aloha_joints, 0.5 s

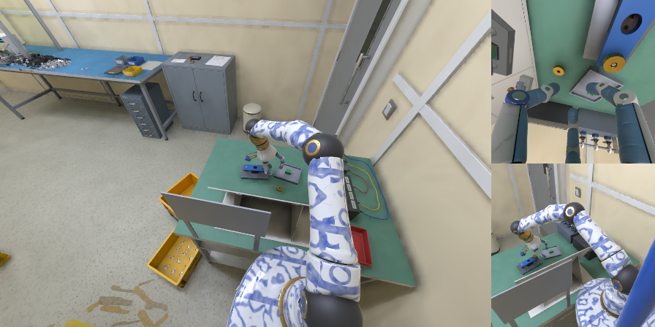R joints -2 59 42 72 -55 84 67, 577 138 111, -2 -43 -90, 97 -23 9, 48, tips 0 -32 147, 27 16 147, -28 16 147. Torso joints 595. Base. Head 11 49. Camera 17 167 767, 65 13 -75, 20 -98 0
[-0.044, 1.022, 0.730, 1.258, -0.967, 1.462, 1.166, 0.34, 0.000, -0.032, 0.147, 0.027, 0.016, 0.147, -0.028, 0.016, 0.147, 0.595, 0.000, 0.000, 0.000, 0.200, 0.849]

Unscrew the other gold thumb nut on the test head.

[-0.028, 1.000, 0.680, 1.202, -0.787, 1.307, 1.919, 0.34, 0.000, -0.032, 0.147, 0.028, 0.016, 0.147, -0.028, 0.016, 0.147, 0.595, 0.000, 0.000, 0.000, 0.199, 0.849]
